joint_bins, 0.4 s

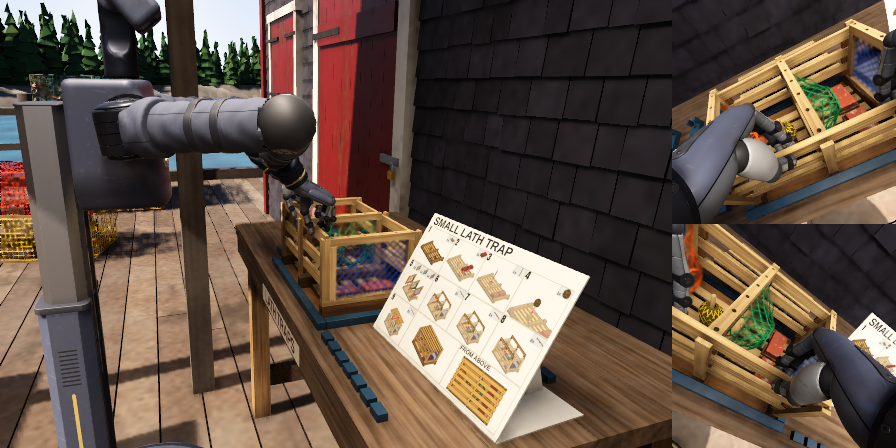R joints 97 43 -111 129 44 -71 97, 467 -106 205, 1 6 -100, 100 4 1, 4, tips 15 36 125, 25 54 126, 6 55 125, -11 43 56, -22 42 51. L joints 91 39 -106 129 40 -70 110, 461 55 205, 1 -27 -96, -100 -5 0, 4, tips 15 -36 125, 24 -54 126, 6 -55 125, -10 -43 56, -22 -42 51. Torso joints 819. Base. Camera 155 -1228 545, 30 92 -27, 95 -30 2

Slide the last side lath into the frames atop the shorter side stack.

124 126 121 125 119 132 133 0 128 128 128 128 128 128 128 128 128 128 128 128 128 128 128 121 127 124 125 118 131 131 0 128 128 128 128 128 128 128 128 128 128 128 128 128 128 128 131 128 128 128
